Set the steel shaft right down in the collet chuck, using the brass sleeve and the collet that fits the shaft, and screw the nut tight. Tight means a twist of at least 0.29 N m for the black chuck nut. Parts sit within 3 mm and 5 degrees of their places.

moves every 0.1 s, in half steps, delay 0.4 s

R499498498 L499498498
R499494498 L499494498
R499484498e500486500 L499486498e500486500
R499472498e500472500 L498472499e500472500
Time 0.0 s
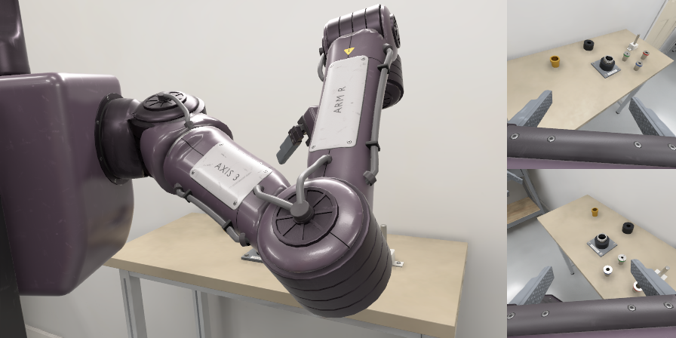C512 R523533438465556575590498543110e513535333 L414548502581552526535492407110e300540446

R499460498e502462501 L498460499e502462501
R499450498e504456501 L499450498e501458502
R499448498e506454502 L499448498e501456504
R499458498e502460501 L499458498e501462502
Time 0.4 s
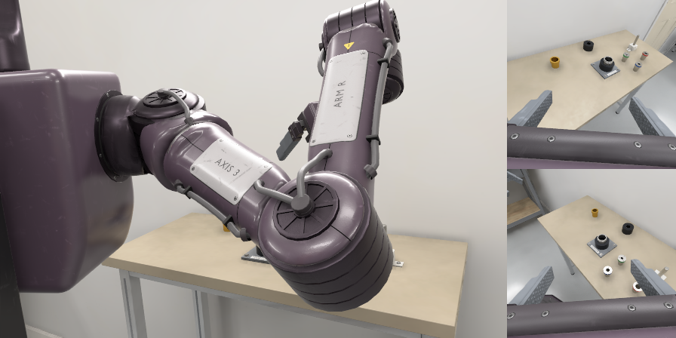C512 R523530438465557575590498543110e513532333 L414545502581552526535491407110e300537446

R498462499e502462501 L499462498e502464501
R498460499e500462500 L499460498e500462500
R497460497e502462501 L499458498e500462500
R497460497e502462501 L499460498e500462500
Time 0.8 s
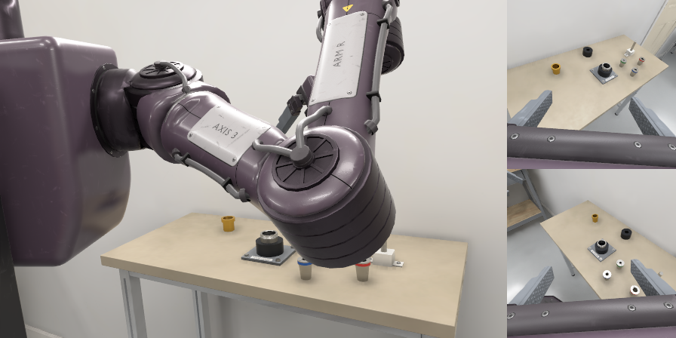C512 R523519438465557575590498543110e514522333 L414535502581552526535492407110e301528446

R499460498e502462501 L499462498e500462500
R499462498e500462500 L499462498e500464500
R499462498e500462500 L499462498e500464500
R499462498e500462500 L499462498e500464500
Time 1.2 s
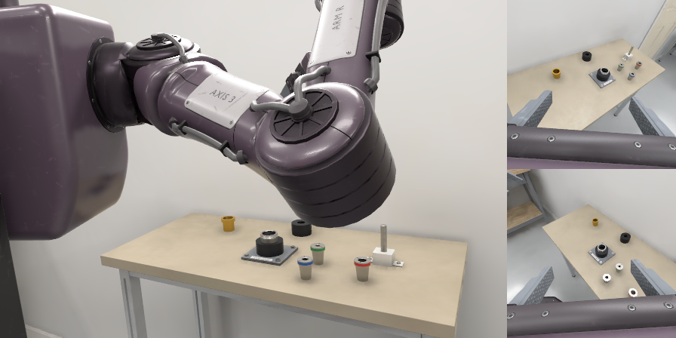C512 R523511438465557575590498543110e514514333 L414526502581552526535492407110e301519446

R499462498e502464501 L496462499e500464500
R499468498e500466500 L498468499e501466498
R499480498e494472498 L499480498e500472494
hold
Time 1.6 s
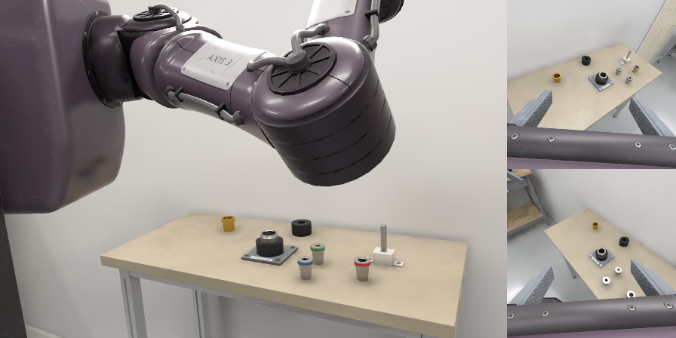C512 R523502438465557575590498543110e514505333 L414517502581552526535492407110e301511446

hold
hold
hold
hold
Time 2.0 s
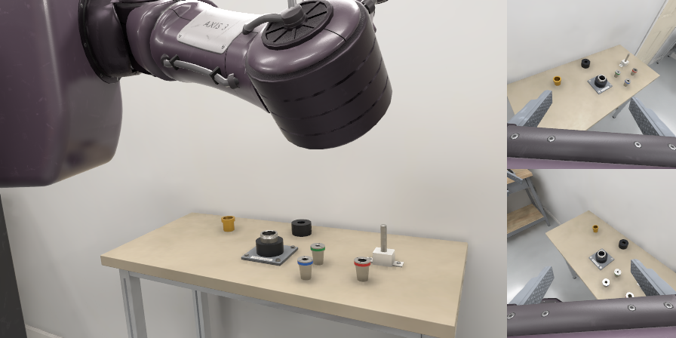C512 R523498438465556575590498543110e513500333 L414513502581552526535492407110e300505445

B500500498
B502501492
B506502482
B509504471
B512505461
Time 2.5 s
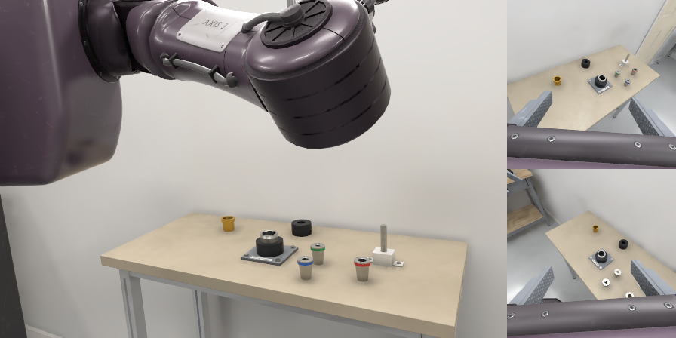C512 R523498438465557575590498543110e513500332 L414513502581552526535491407110e301505446

B515506452
B517507443
B519508436
B521508431
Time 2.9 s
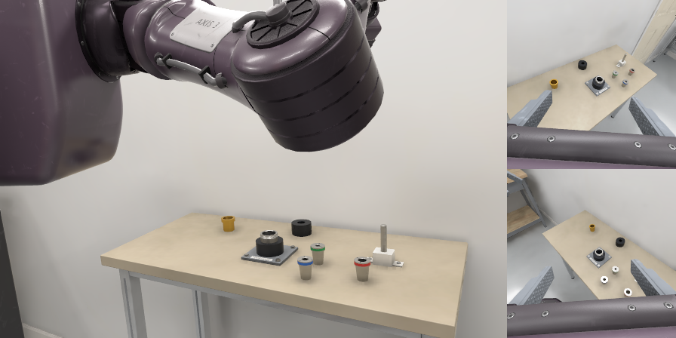C512 R526498433470556577593498537110e508500328 L421513504583552521529492405110e305505459

B523508427
B523508423
B524508422
B524509422
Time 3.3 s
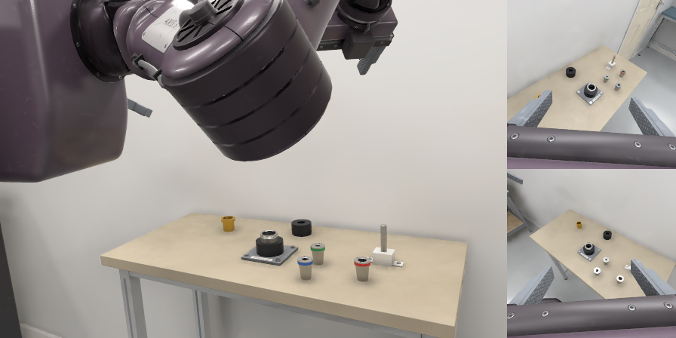C512 R531498421485557581598498519110e494500320 L441513510585552505511491401110e320505487

B523509424
B522508427
B521508432
B518507439
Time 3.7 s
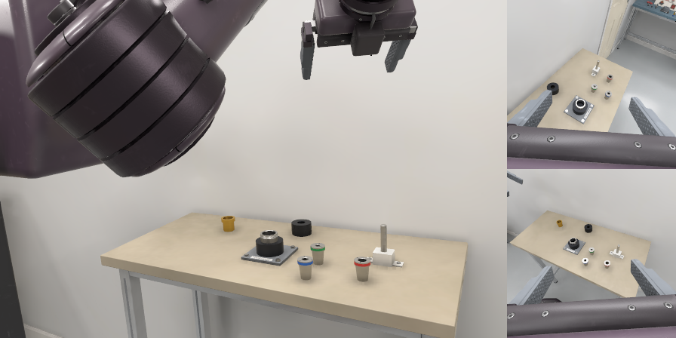C512 R536498403504557582600498496110e475500314 L469513511584552485488491401110e346505517

B516506446
B514505454
B511505463
B508504473
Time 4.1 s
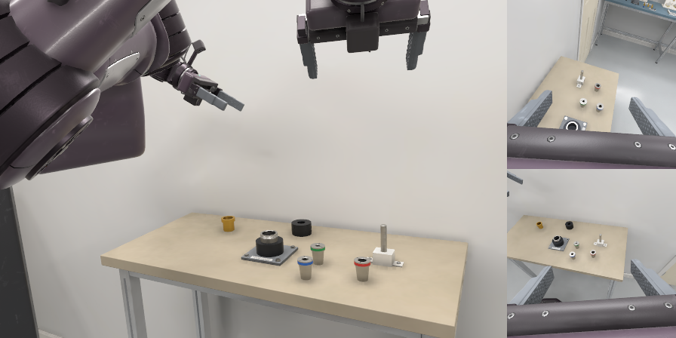C512 R535498386522557579597498474110e457500312 L493513506579552467466491406110e373505538

B505502483
hold
hold
L496500499500500500460 B500500500
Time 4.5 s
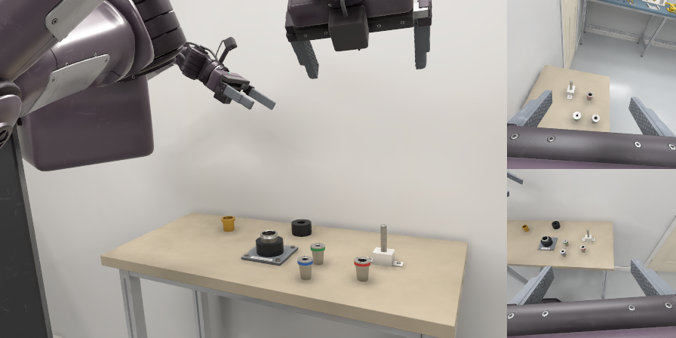C512 R533498376532557576592498462110e447500313 L508513500574552457454491411110e391505547

L493514509501496504460
L490530520499490510460
L484548535498482514500
L477564545499474518460
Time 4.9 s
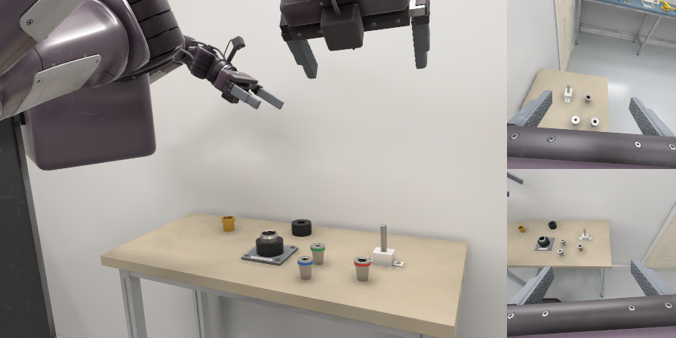C512 R533498374534556575592498460110e446500313 L509513499573552456453492412110e392505548

L471570550500472521472
L468568553500472521500
L470568556500470521500
L472568556500470521500
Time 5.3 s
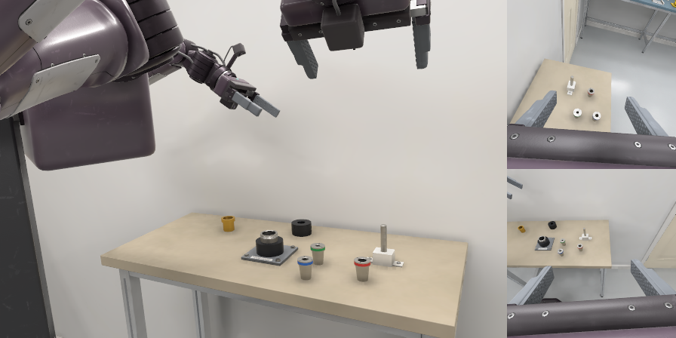C512 R533498374534557575592498460110e446500313 L507522505572558463463487408083e388504547

L472564556501470519500
L469564558501468517500
L467564559502468515500
L467562559502468515500
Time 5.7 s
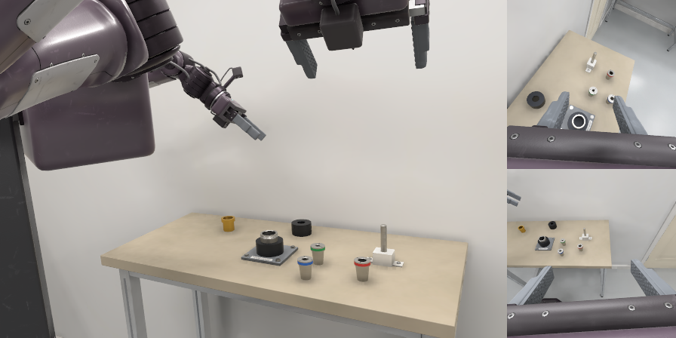C512 R533498374534556575592498460110e446500313 L501537516569569478486483402062e382502547

L467562559503466513500
L467562559503466513500
L467562557505466512500
L467562557505466512500
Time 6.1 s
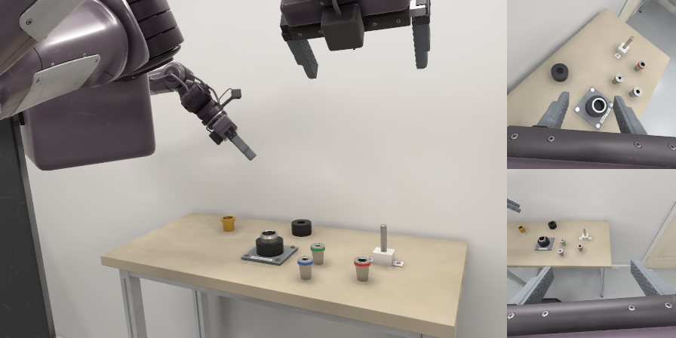C512 R533498374534557575592498460110e446500313 L495552530562578495512484402062e378501546

L467562557506466510500
L468562555506466508500
L470564554506466508500
L471566552507466506500
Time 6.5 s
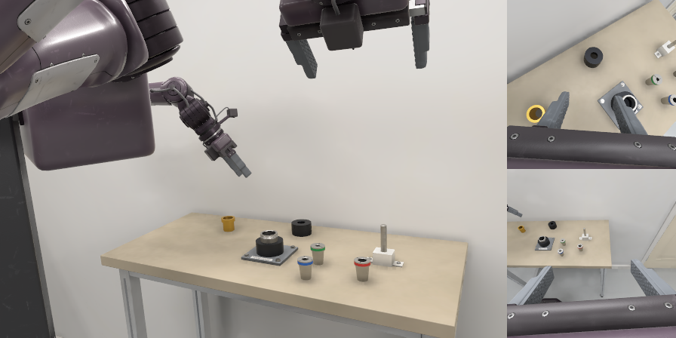C512 R533498374534557575592498460110e446500313 L488566543554584512539488408062e377502545

L474562542507470504500
L478554533507474504500
L485538523505480504500
L490522512504488501500
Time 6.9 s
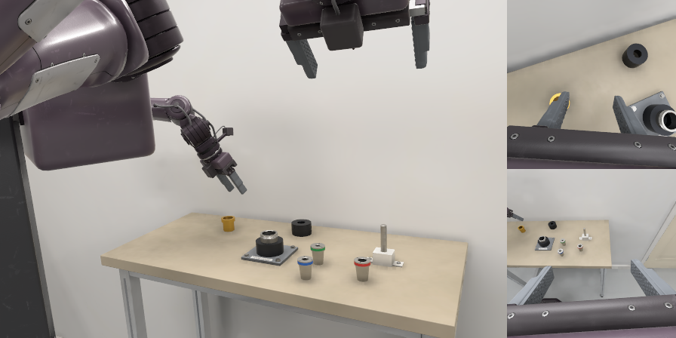C512 R533498374534557575592498460110e446500313 L482580555543586528562495421062e377507543

L495508505
hold
L498498499500500500500
hold
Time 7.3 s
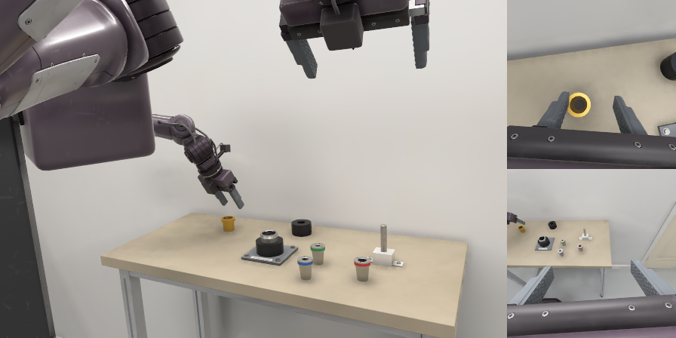C512 R533498374534557575592498460110e446500313 L478591562534586538575500433062e379511542

hold
hold
hold
hold
L498496499
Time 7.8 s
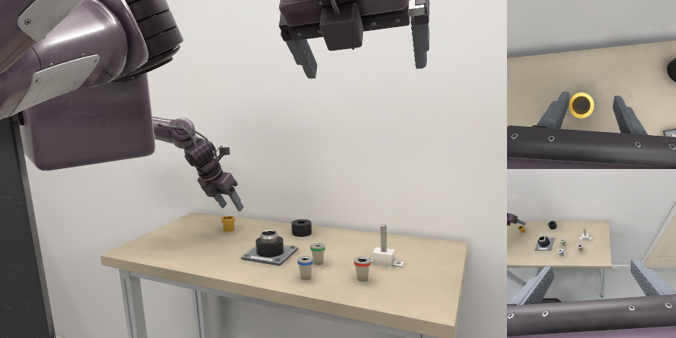C512 R533498374534557575592498460110e446500313 L478592563534586539575500434062e379511542

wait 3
L486506504
L476514510
L481528509
L490538506
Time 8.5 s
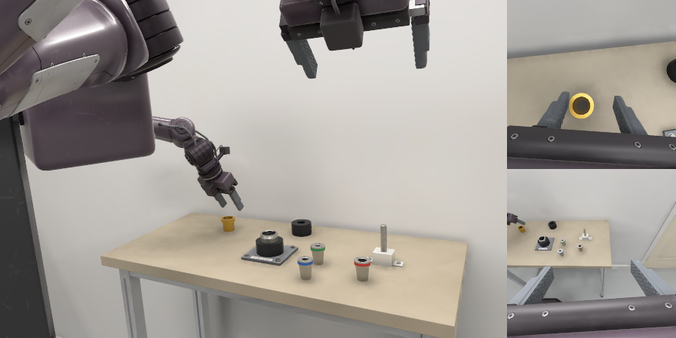C512 R533498374534557575592498460110e446500313 L478591563534586539575500434062e379511542

L496536501
L498528499
L499514498
hold
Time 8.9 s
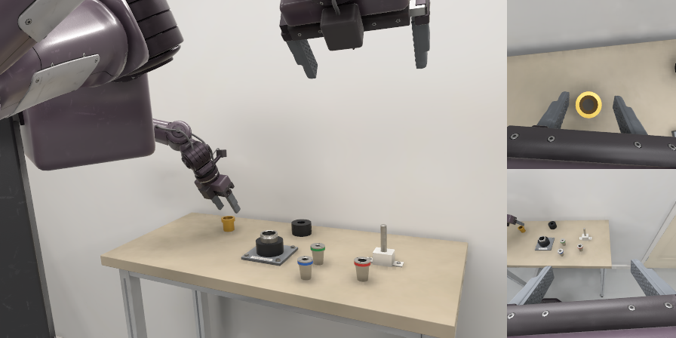C512 R532498374534557575592498460110e446500313 L474596564534586539575500434062e377511542

hold
L498500499500500500469
L498500499
hold
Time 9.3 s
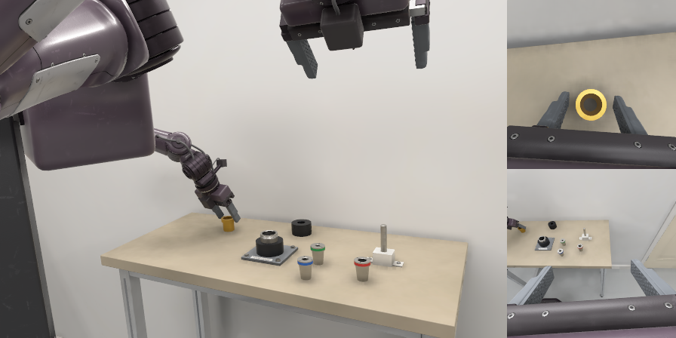C512 R533498374534557575592498460110e446500313 L474601564534586539575500434062e378512541

hold
hold
hold
L498496499
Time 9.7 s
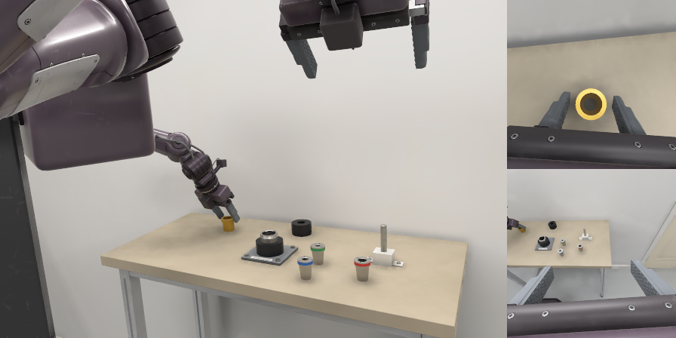C512 R533498374534557575592498460110e446500313 L474601564534586539575500434045e378513541

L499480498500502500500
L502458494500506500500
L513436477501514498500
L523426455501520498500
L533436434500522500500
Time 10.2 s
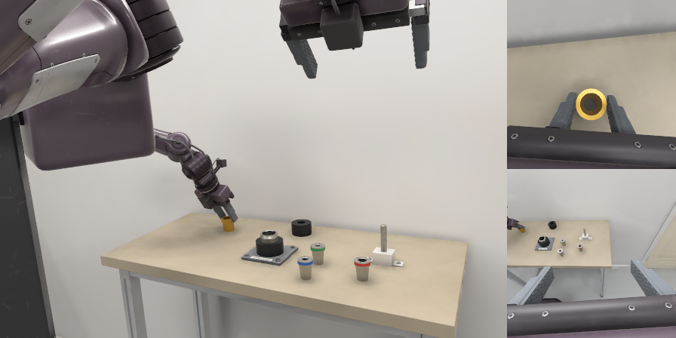C512 R533498374534557575592498460110e446500313 L474600564534586539575500434042e377512541

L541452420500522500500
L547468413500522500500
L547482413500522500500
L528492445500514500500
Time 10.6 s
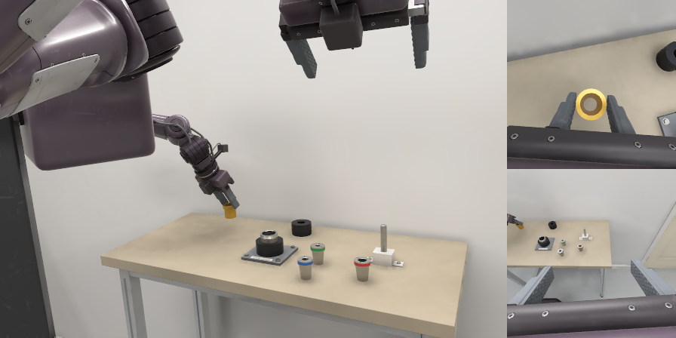C512 R532498374534557575592498460110e446500313 L479586555539585534565500424041e377508543

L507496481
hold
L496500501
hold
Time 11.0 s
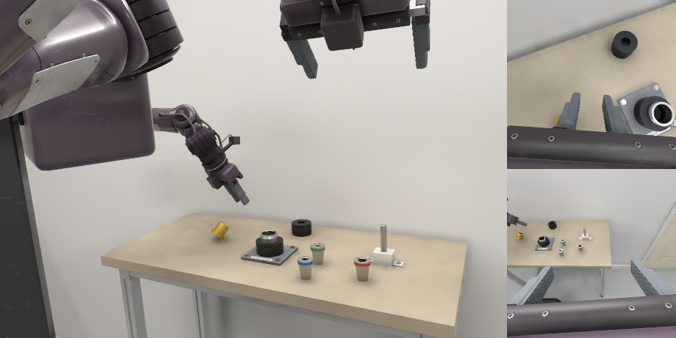C512 R533498374534557575592498460110e446500313 L488581539544585528554500416031e384514542

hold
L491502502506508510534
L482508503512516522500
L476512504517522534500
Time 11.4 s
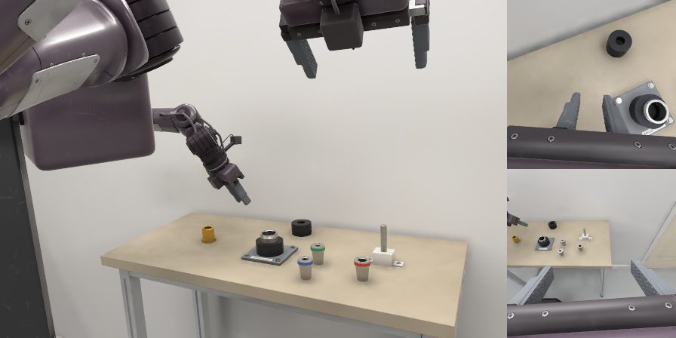C512 R533498374534557575592498460110e446500313 L488581539544585528554500416031e384514542

L470514504520528541500
L474510505517526536500e555508505
L478506504511520528500e549492510
L481506503508516525500e551474516
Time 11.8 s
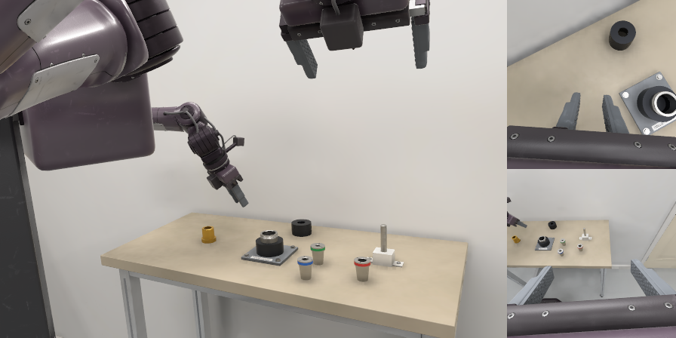C512 R533498374534557575592498460110e446500313 L485583539534589531543514411031e389517542

L479506500508516525500e556446528
L479506502507518527500e564426530
L478506506506518529500e566426525
L476506504506520531500e566432516
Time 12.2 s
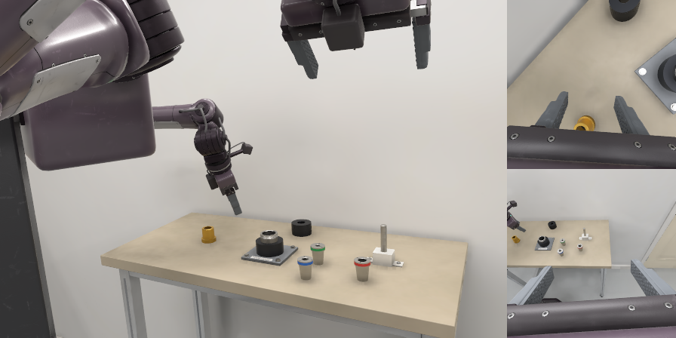C512 R533498374534557575592498460110e446500313 L480585540518592535522531407065e400515544

L472508503504524537500e575432506
L465508505504528545500e588428496
L463508506501532548500e590436484
L463506506499532549500e584456474
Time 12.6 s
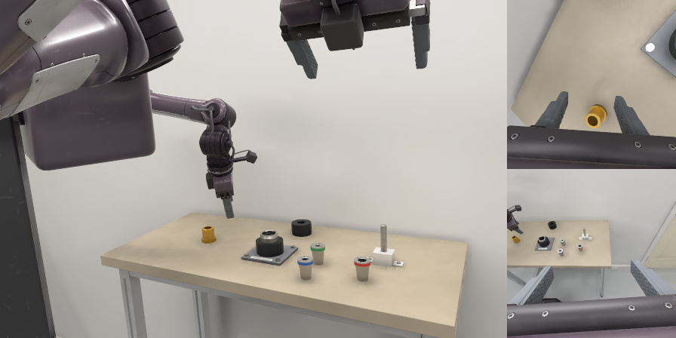C512 R533498374534557575592498460110e446500313 L476587541504592538501538408065e414500550

L463506506496530551500e580470468
L463508504492530550500e574476465
L463508504490528549500e569486461
L466506503489526547500e563496460
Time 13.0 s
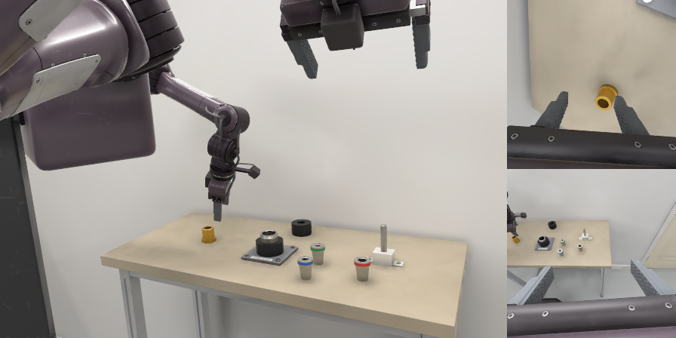C512 R533498374534557575592498460110e446500313 L469589542481589541466534412065e432487547

L475504501490518537500e547498465
L483502501492512523500e531504478
L491502502495506511500e516504488
hold
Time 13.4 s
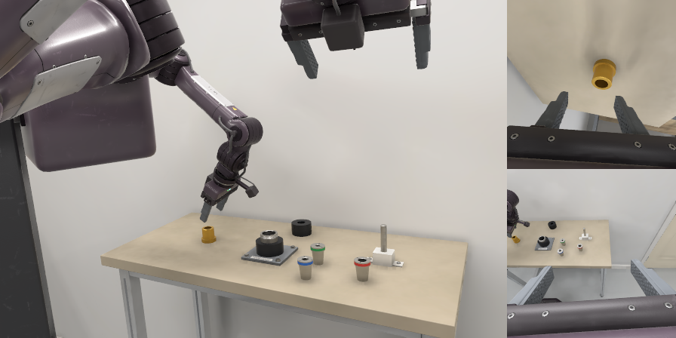C512 R533498374534557575592498460110e446500313 L462590543458580542439510421065e447483539

L496500501
hold
hold
hold
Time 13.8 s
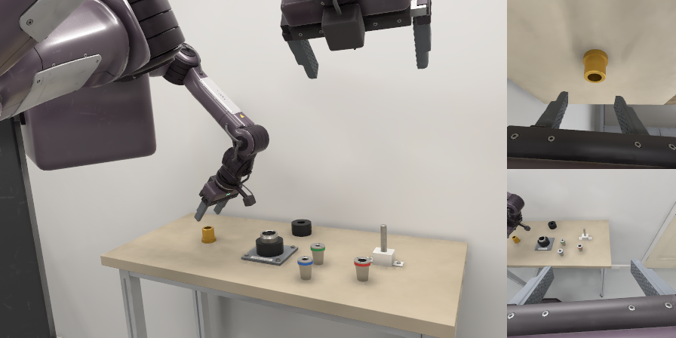C512 R533498374534556575592498460110e446500313 L460591543451577542435500424065e451483536

hold
L496500499
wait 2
L498514499
L497530497
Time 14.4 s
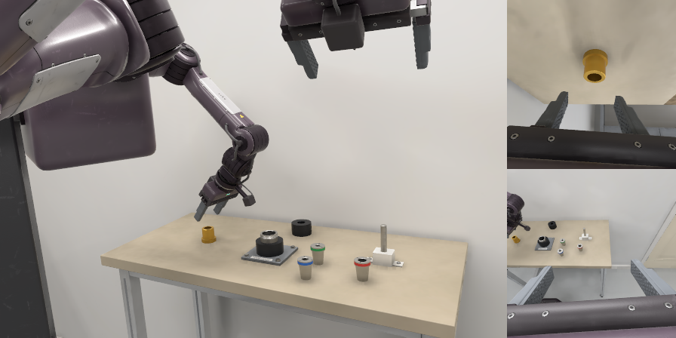C512 R533498374534556575592498460110e446500313 L460591543451577542435500424065e451483536

L497536497
L499536498
L498532499
L498528501
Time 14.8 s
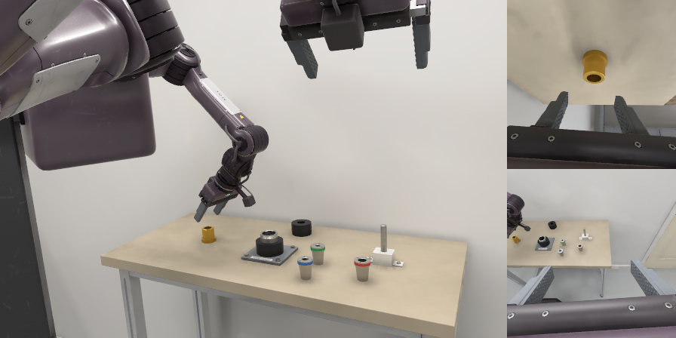C512 R533498374534556575592498460110e446500313 L460593543451577542435500424065e452486535

L498520501
L496512499500500500460
L498504499500500500460
L498500501500500500460
